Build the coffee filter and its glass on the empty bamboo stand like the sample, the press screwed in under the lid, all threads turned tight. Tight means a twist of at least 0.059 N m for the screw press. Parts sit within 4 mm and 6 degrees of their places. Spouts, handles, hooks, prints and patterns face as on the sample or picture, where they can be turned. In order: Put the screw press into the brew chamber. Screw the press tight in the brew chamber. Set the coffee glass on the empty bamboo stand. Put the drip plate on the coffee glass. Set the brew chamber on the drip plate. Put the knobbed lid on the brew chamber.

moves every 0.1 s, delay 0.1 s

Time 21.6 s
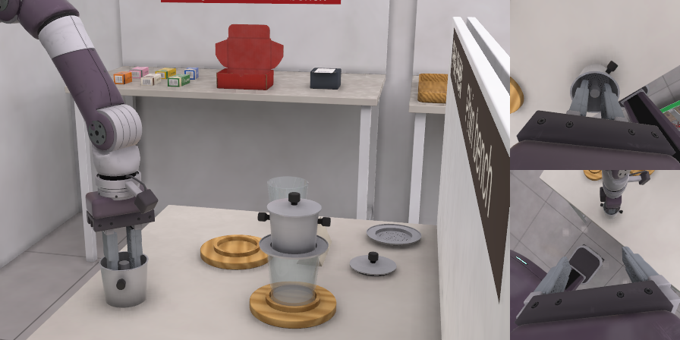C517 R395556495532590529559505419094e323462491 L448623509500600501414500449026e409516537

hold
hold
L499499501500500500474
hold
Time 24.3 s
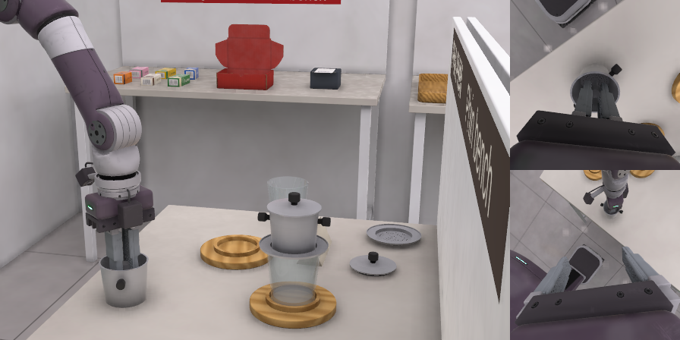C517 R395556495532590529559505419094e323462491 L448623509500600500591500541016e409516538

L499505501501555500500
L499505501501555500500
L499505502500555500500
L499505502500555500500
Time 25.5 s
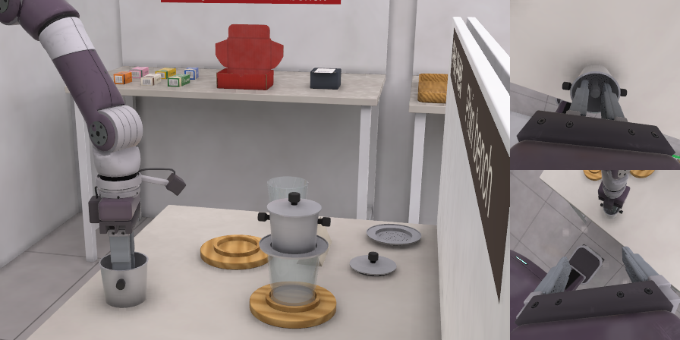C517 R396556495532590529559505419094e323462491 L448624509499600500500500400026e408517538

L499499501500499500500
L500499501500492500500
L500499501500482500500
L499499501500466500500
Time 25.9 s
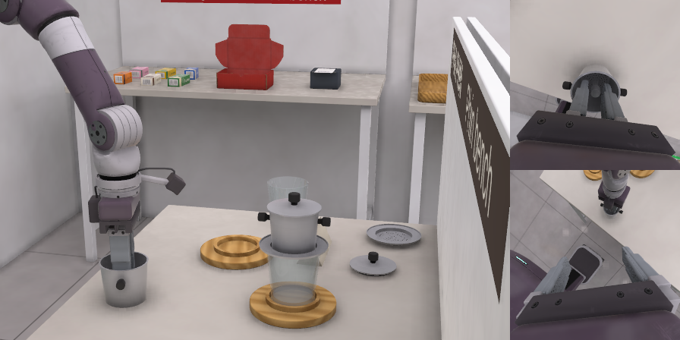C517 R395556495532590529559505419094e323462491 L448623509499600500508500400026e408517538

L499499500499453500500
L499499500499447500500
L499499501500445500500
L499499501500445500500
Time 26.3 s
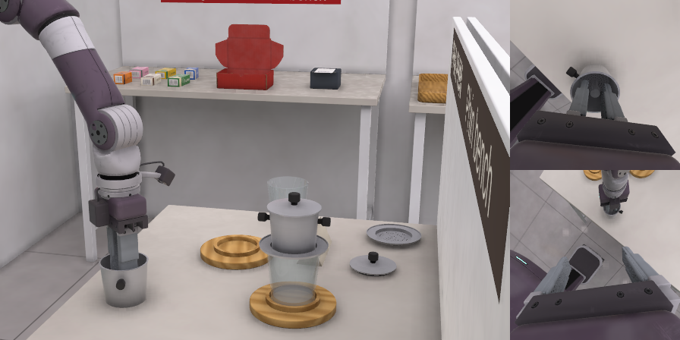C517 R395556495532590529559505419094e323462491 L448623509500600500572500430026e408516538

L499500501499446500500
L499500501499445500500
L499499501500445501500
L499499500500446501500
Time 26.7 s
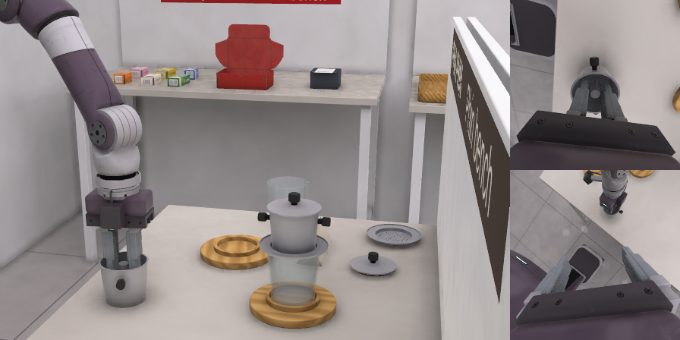C517 R395556495532590529559505419094e323462491 L448623509500600500600500506026e408516538

L500499500500446500500
L499500501499445500500
L499500501499445500500
L499499501500446500500
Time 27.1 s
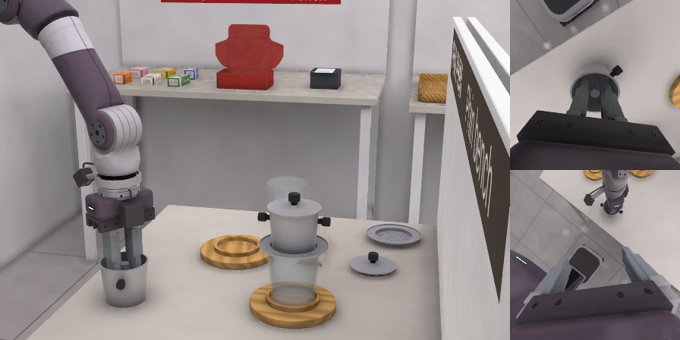C517 R395556495532590529559505419094e323462491 L448624509500600500562500578026e408516538

L499499501500446500500
L499499501499446500500
L500499501499446500500
L500499501499445500500
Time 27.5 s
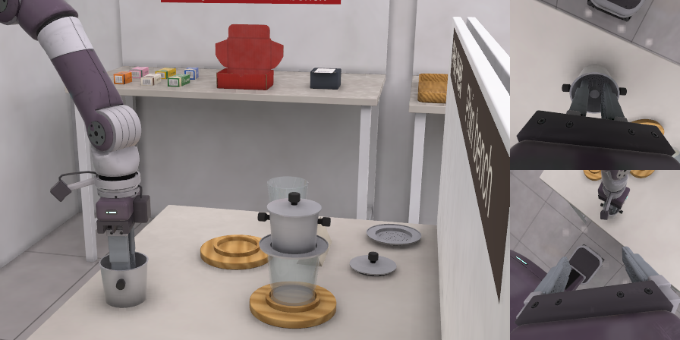C517 R395556495532590529559505419094e323462491 L448624509500600500485500599026e408516538

L499499500499445500500
Re500501500 L499499500499446500500e502498498
L499499501500446500500
L499499501500446500500
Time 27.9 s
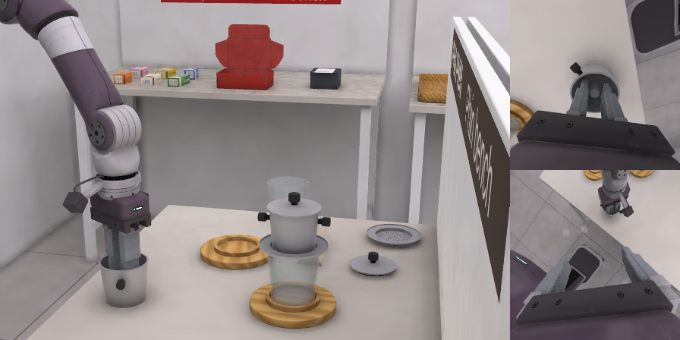C517 R395556495532590529559505419094e323463491 L448623509500600500417500555026e409516538

L499499501499445500500
L499499501499446500500
L499499501500448500500
L499499501500461500500
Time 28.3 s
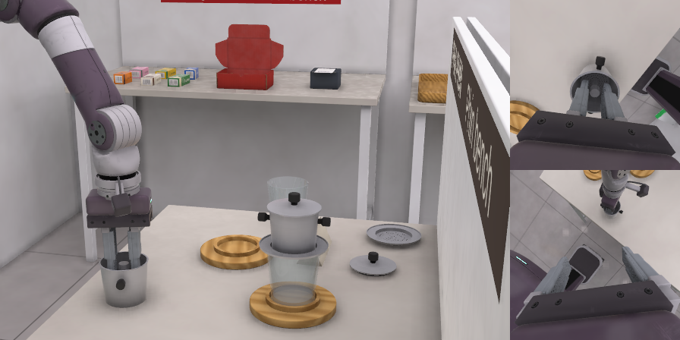C517 R395556495532590529559505419094e323463491 L448623509500600500403500476026e408516538

L499500501500475500500
L500500501500488500500
L500499500500497500500
hold
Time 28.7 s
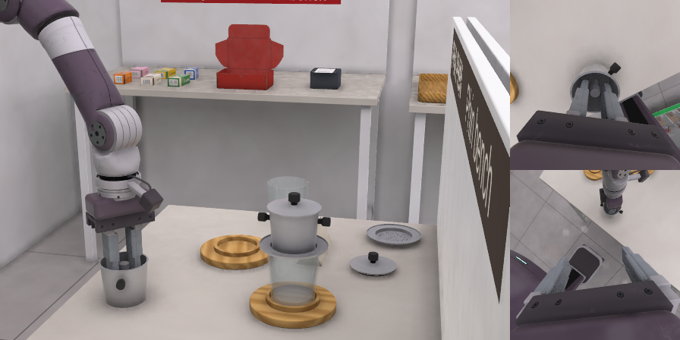C517 R395556495532590529559505419094e323463491 L448624509500600501416500446026e409516538

L499499501499500500474
hold
hold
hold
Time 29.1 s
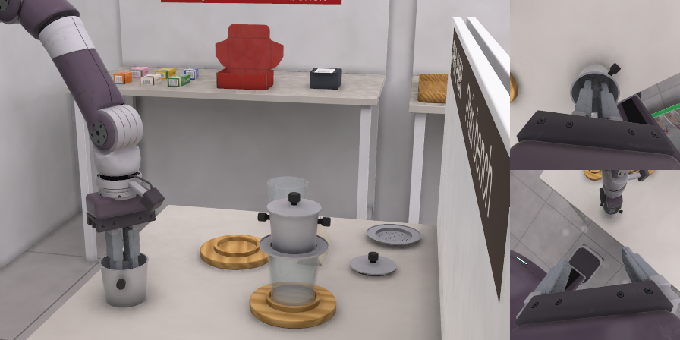C517 R395556495532590529559505419094e323463491 L448623509500600500416500446016e409516538

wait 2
L499502500500508500500
L499505501500519500500
L499505501500534500500
L499505501501548499500
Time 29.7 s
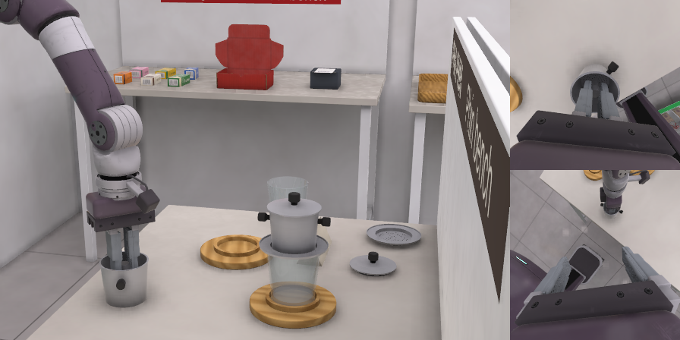C517 R395556495532590529559505419094e323463491 L448623509500600500407500464016e409517538

L499505501501554499500
L499505501501555500500
L499505501501555500500
L499505501500555500500
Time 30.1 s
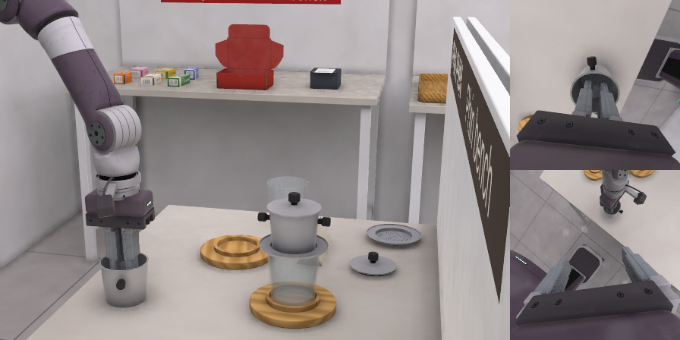C517 R395556495532590529559505419094e323463491 L448624509501600500409500542016e408516538

L499505501500555500500
L499505501501555500500
L499505501501555500500
L499505501501555500500
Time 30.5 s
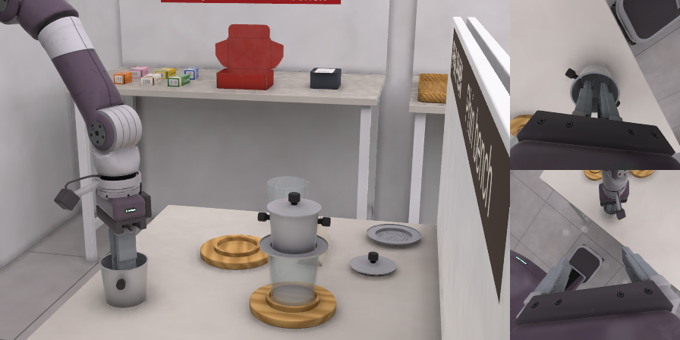C517 R395556495532590529559505419094e323463491 L448624509500600500470500595016e409517538

L499505501500556500500
L499505501500555500500
L499505501501555500500
L499505501501555499500
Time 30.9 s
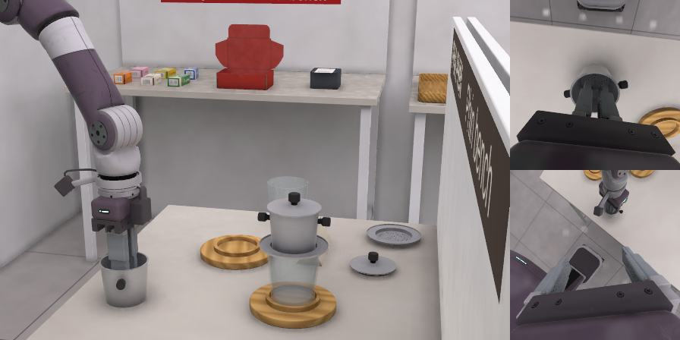C517 R395556495532590529559505419094e323463491 L448624509500600499550501586016e409517538

L499505501500555499500
L499505501501555500500
L499505501501555500500
L499505501501555500500
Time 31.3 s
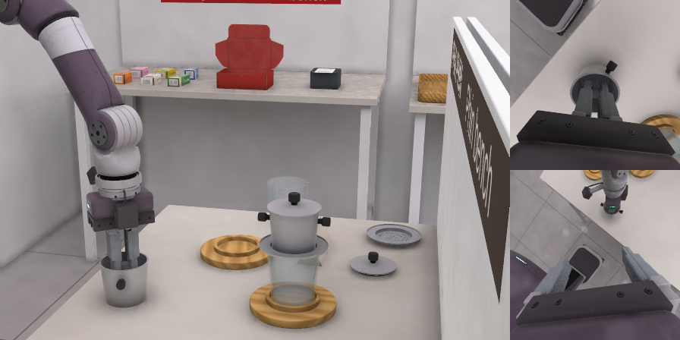C517 R395556495532590529559505419094e323463491 L448624509500600499598500521016e409517538

L499504501501555500500
L499504501501555499500
L499504501500555499500
L499504501500555500500
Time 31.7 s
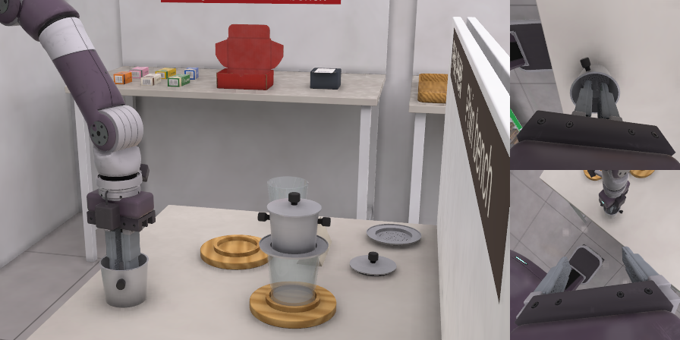C517 R395556495532590529559505419094e323463491 L448624509500600500581500442016e409517538

L499504501501555500500
L499504501501553499500
L499502501500540500500
L499499501500525500511
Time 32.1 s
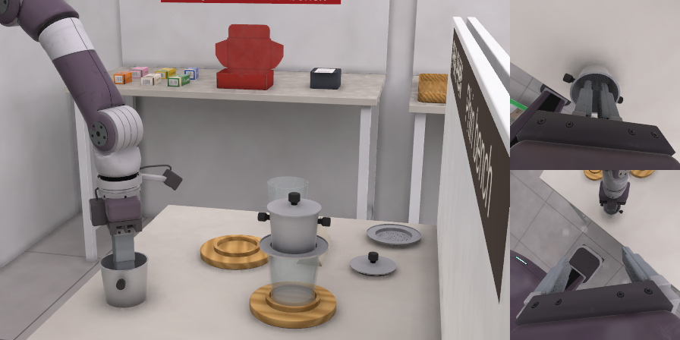C517 R395556495532590529559505419094e323463491 L448624509500600500516500401016e409517538

L499499501500513500500
hold
hold
hold
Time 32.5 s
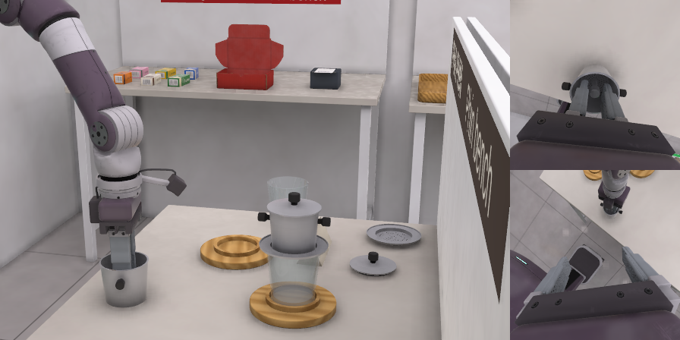C517 R395556495532590529559505419094e322463491 L448624509499600500499500400027e408517538

hold
L499499501500498500500
L499499501500492500500
L499499500500483500500
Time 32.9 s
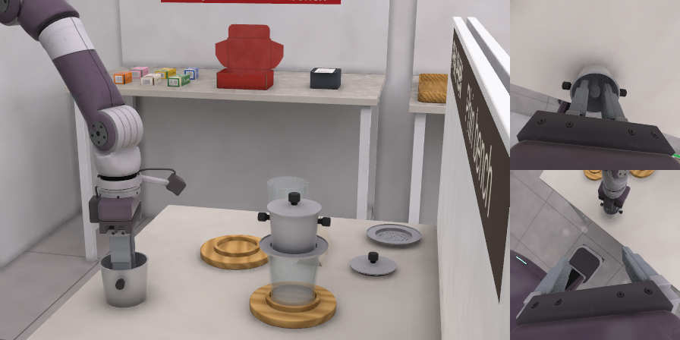C517 R395556495532590529559505419094e323463491 L448624509499600500502500400027e408517538

L499499500500467500500
L499499501500453500500
L499499501499447500500
L499500501499446500500
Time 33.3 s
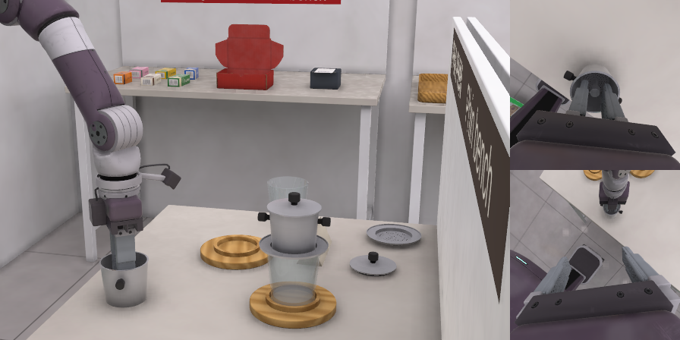C517 R395556495532590529559505419094e322463491 L448623509499600500555500416027e408517538

L499500501500446500500
L500499501500445500500
L500499500500446500500
L499499500499446500500
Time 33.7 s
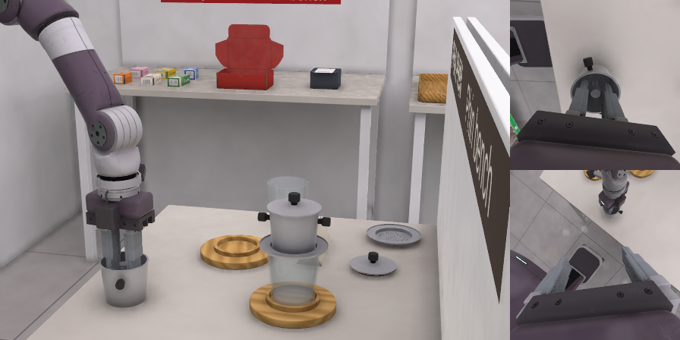C517 R395556495532590529559505419094e323463491 L448624509500600500599500484027e408517538

Re500501500 L499499501499446500500e502497499
L499499501499446500500
L499499501499446500500
L499499501500446501500
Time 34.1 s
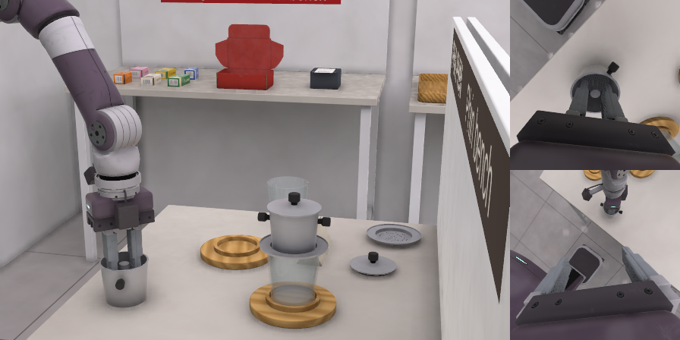C517 R395556495532590529559505419094e322463491 L448624509501600499578500562027e408516538

L499499501500446501500
L499500501499446500500
L500499501499447500500
L500499501499446500500
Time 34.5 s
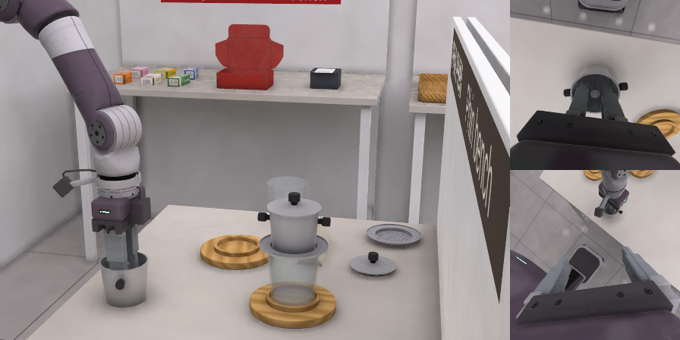C517 R395556495532590529559505419094e322463491 L448624509500600500508500600027e409516538

L499499500500446500500
L499499500500447500500
L500499500499446500500
L499499501499446500500
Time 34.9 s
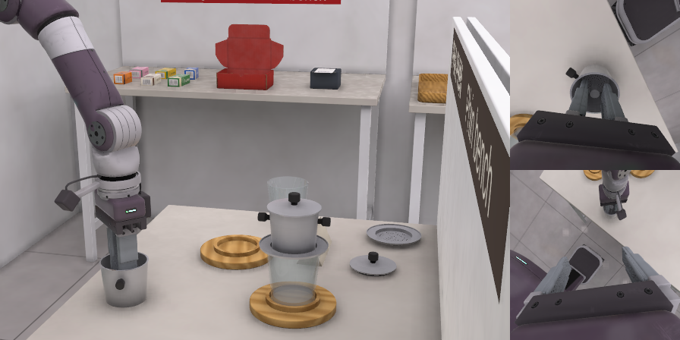C517 R395556495532590529559505419094e322463491 L448624509500600500432500573027e408516538

L499499501499446500500
L499499501500448500500
L499499501500461500500
L499499501500475500500
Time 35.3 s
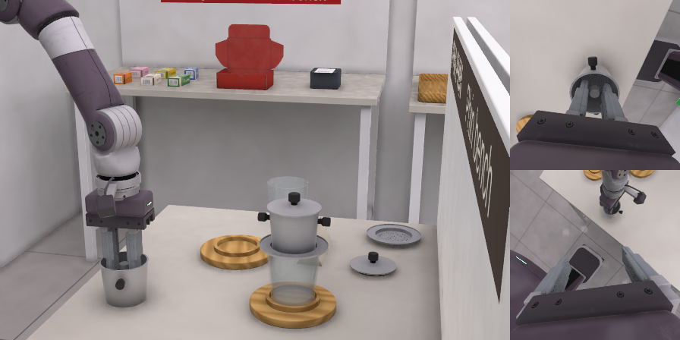C517 R395556495532590529559505419094e322463491 L448624509500600501400500504027e408516538

L499499501500488500500
hold
hold
L499499501500501500473
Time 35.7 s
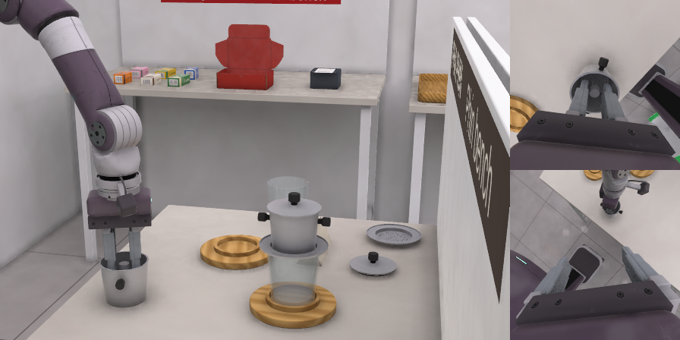C517 R395556495532590529559505419094e322463491 L448624509500600501401500488027e408516538

hold
hold
hold
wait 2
L500502500500508499500
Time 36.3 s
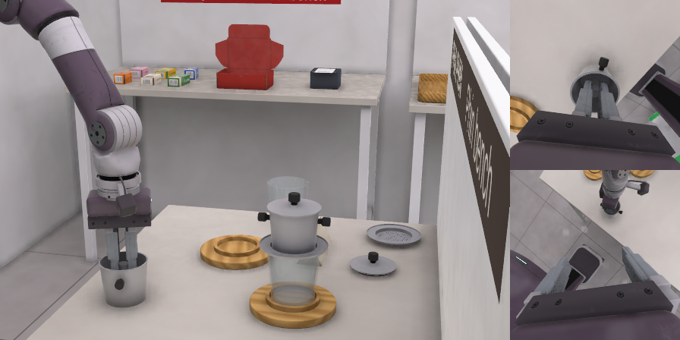C517 R395556495532590529559505419094e322463491 L448624509500600501401500488016e408516538

L500505500500518499500
L500505500500531500500
L500505501500543500500
L500505501500549500500
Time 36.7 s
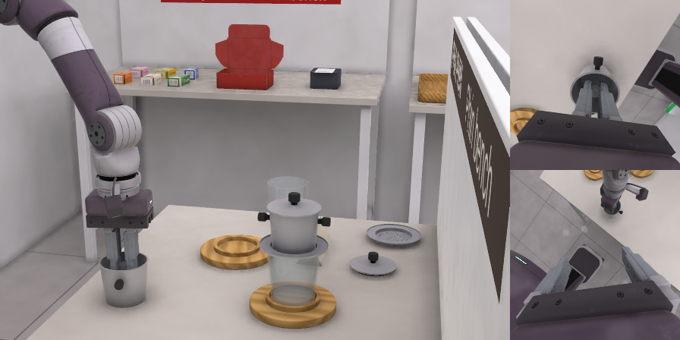C517 R395556495532590529559505419094e323463491 L448624509500600500403500524016e409517538

L499505501500550500500
L499505501500550500500
L499505501501550500500
L499505501501550499500
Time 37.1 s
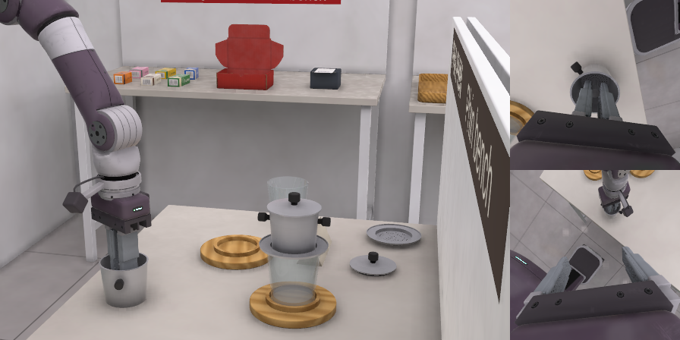C517 R395556495532590529559505419094e323463491 L448624509500600500445500584016e409517538

L499505501500550499500
L499505501500549500500
L499505501501550500500
L499505501501549500500
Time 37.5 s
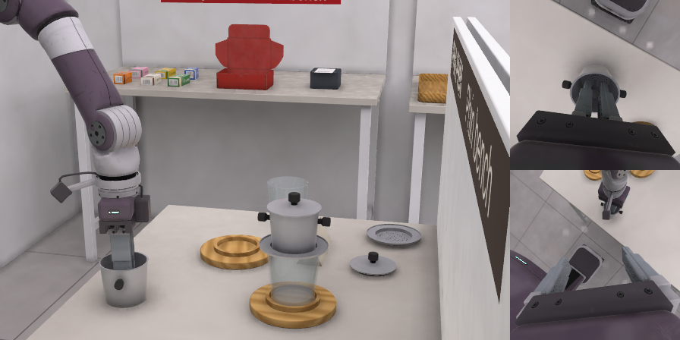C517 R395556495532590529559505419094e322463491 L448624509500600499517501599016e408517538

L499505501501550500500
L499505501501550500500
L499505501501550500500
L499505501500550500500
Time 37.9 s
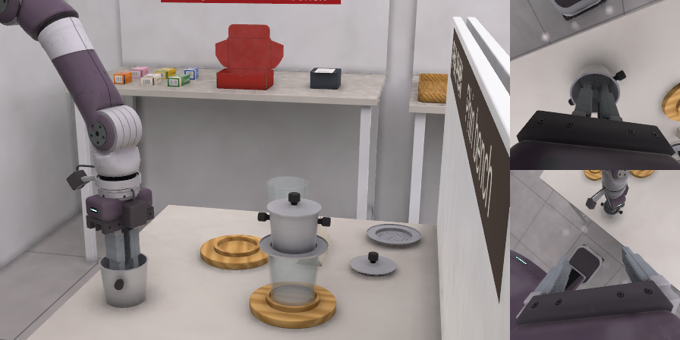C517 R395556495532590529559505419094e322463491 L448624509500600500580500560016e408517538

L499505501501550500500
L499505501501549500500
L499505501500549500500
L499505501500549499500
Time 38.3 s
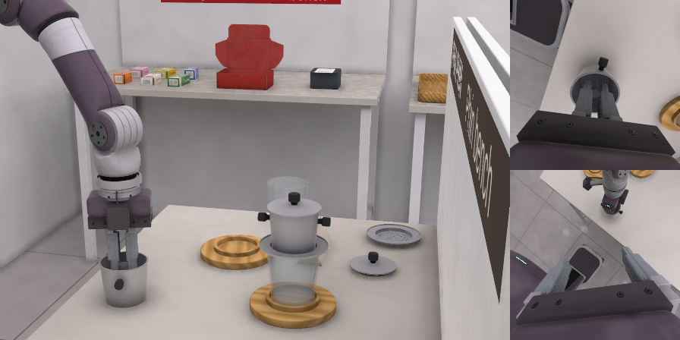C517 R395556495532590529559505419094e322463491 L448624509499600499599501490016e409517538

L499505501501548499500
L499505501501536500500
L499505501500524500500
L500505501500518500500
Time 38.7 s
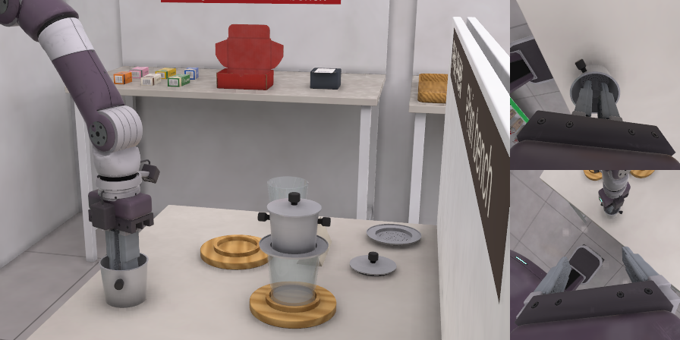C517 R395556495532590529559505419094e322463491 L448624509499600500576500435016e408517538

L500505501500517500500
L500505501500517500500
L499505501500518500500
L499505501500518499500
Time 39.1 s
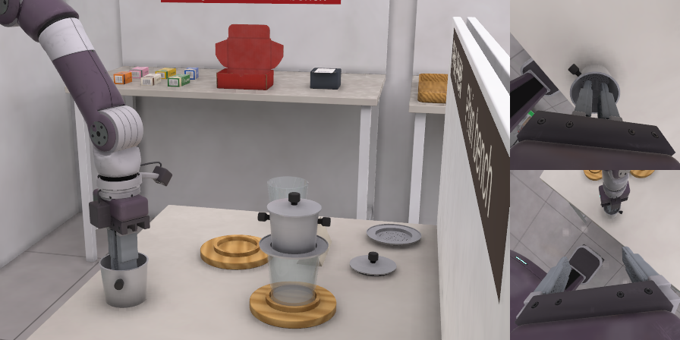C517 R395556495532590529559505419094e322463491 L448624509499600500557500418016e409517538

L499505501500518500500
L499504501500517500500
L499504501500517500500
L499504501501518500500
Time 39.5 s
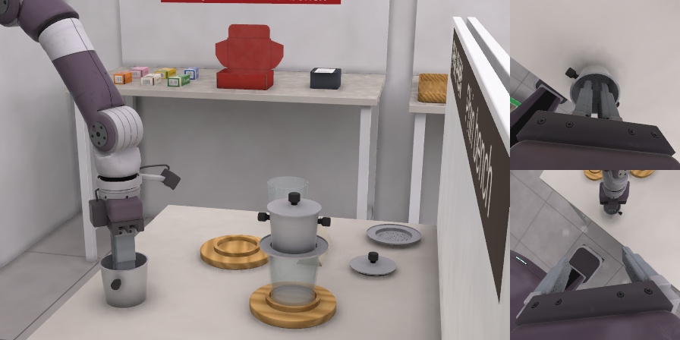C517 R395556495532590529559505419094e322463491 L448624509500600500534500406016e408517538

L499504501500518500500
L499504501500517500500
L499504501500516500500
L499503501500510500500
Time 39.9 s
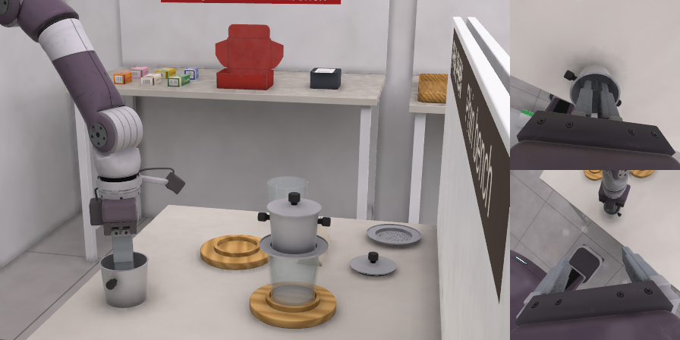C517 R395556495532590529559505419094e322463491 L448624509500600500509500400016e408518538

hold
hold
L499501501
L499499501500501500511
hold
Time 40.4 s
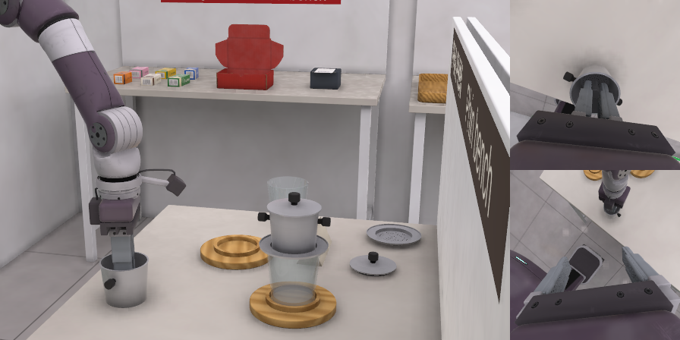C517 R395556495532590529559505419094e322463491 L448624509500600500503500400016e408517538

L499499501500500500500
hold
L499499501500498500500
L499499501500492500500
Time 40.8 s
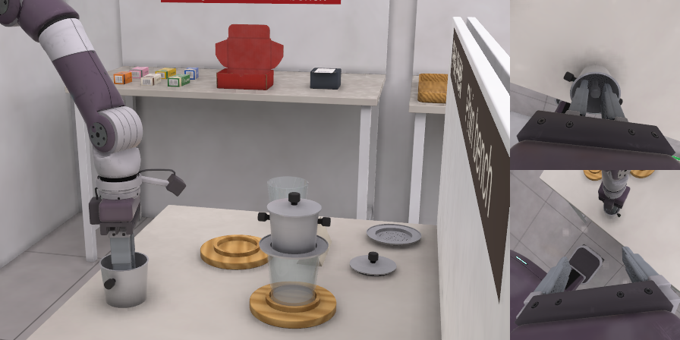C517 R395556495532590529559505419094e322463491 L448624509500600500504500400027e408517538

L499499501500483500500
L499499500500467500500
L499499500499453500500
L500500501499448500500
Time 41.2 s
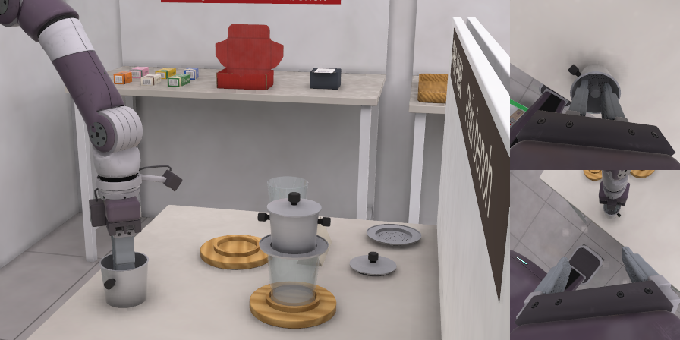C517 R395556495532590529559505419094e322463491 L448624509500600500549500413027e408517538

Re499500500 L500500501500447500500e503498499
L499499501500447501500
L499499500499447500500
L499499501499446500500
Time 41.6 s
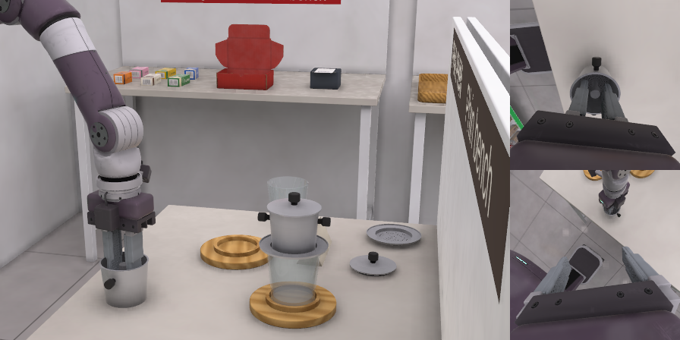C517 R395556495532590529559505419094e322463491 L448624509500600500597500475027e409516538

L499499501500446500500
L499499501500447500500
L499499500499447500500
L500499500499446500500
